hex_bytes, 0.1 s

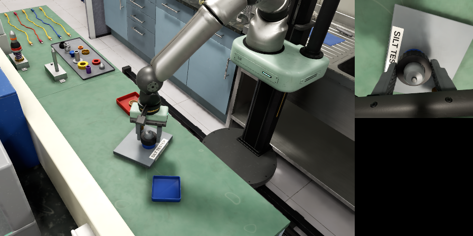R -44 716 738, 0 100 0, -99 0 11, 52. Camera 768, 4 65 76, 100 -7 0

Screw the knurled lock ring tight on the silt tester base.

7FF8018008008008259DB
